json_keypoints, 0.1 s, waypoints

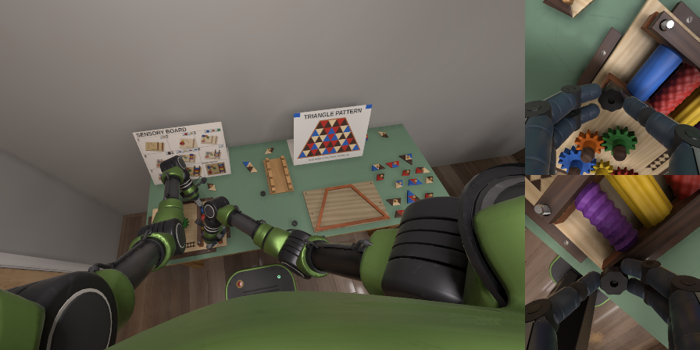R 329 156 81, 1 0 -100, 80 -60 1, 21, tips 0 -19 145, 12 17 146, -12 20 147. L 520 240 95, 1 1 -100, -87 -49 -2, 22, tips 0 19 144, 12 -20 146, -12 -20 146. Base. Camera 101 -8 1024, 48 -8 -88, -16 -99 0
{"right": {"points": [327.9, 155.8, 201.3, 312.4, 167.9, 81.1, 345.1, 143.2, 81.4], "thumb": [0.0, -19.4, 144.6], "index": [11.5, 16.9, 145.6], "middle": [-11.5, 20.4, 146.6]}, "left": {"points": [519.0, 238.0, 215.4, 501.9, 229.2, 95.1, 538.6, 249.9, 95.7], "thumb": [0.0, 19.5, 143.9], "index": [11.5, -19.6, 145.7], "middle": [-11.5, -20.0, 145.7]}, "base": [0.0, 0.0, 0.000]}

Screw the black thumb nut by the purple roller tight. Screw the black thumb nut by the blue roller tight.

{"right": {"points": [328.0, 154.4, 201.4, 327.2, 167.2, 81.5, 328.6, 142.9, 81.4], "thumb": [0.0, -4.1, 138.5], "index": [11.5, 7.1, 141.7], "middle": [-11.5, 5.0, 141.2]}, "left": {"points": [517.9, 238.4, 216.5, 514.2, 216.1, 96.3, 523.4, 262.7, 96.7], "thumb": [0.0, 22.1, 144.4], "index": [11.5, -21.5, 146.2], "middle": [-11.5, -21.6, 146.2]}, "base": [0.1, -0.4, 0.000]}
